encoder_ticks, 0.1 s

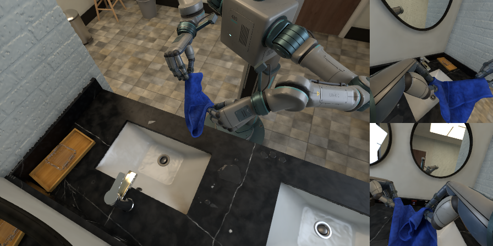R joints 139 27 68 114 49 40 -74, 502 146 1171, 24 62 -75, 90 15 41, 0, tips 17 32 120, 21 48 119, 4 45 122, -12 48 119, -28 50 106. L joints 146 98 59 116 -52 -68 67, 499 278 1133, 13 -75 -65, -99 -17 0, 0, tips 15 -40 123, 20 -53 120, 4 -48 123, -12 -47 120, -28 -50 106. Torso joints 765. Camera 719 540 1643, -22 -46 -86, -83 56 -9
3635,2354,2820,3351,2607,2507,1201,0,17,32,120,21,48,119,4,45,122,-12,48,119,-28,50,106,3709,3158,2723,3367,1459,1275,2806,0,15,-40,123,20,-53,120,4,-48,123,-12,-47,120,-28,-50,106,765

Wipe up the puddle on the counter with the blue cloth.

3635,2355,2820,3351,2607,2507,1201,0,20,62,105,19,31,109,5,36,116,-12,48,119,-28,50,106,3709,3158,2723,3367,1459,1275,2806,0,21,-80,97,20,-33,111,5,-36,116,-12,-47,120,-28,-49,107,765
